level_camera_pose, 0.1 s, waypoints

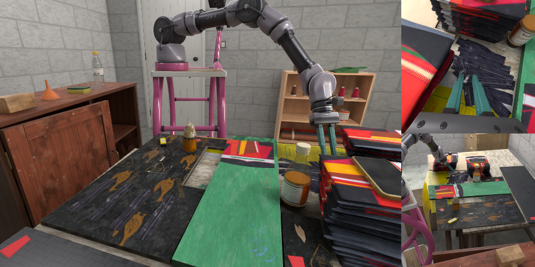R 425 307 631, 2 84 -55, -100 5 4, 20. Camera 381, 0 35 94, 100 0 0
R606577408502584445400505504020

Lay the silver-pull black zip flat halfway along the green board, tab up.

R607579408503584445400506504020
